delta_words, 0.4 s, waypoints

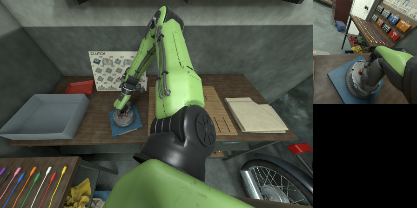R -187 538 344, 1 100 -10, -68 -6 -73, 0, tips 18 36 106, 18 56 108, 6 44 63, -10 42 56. Base. Head -66 52. Camera 635, 0 79 61, 100 0 0

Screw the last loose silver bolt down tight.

R away 1 tipnear 2 cw 4 open 1t500498500i500502500m500499500r500499500 B500500500
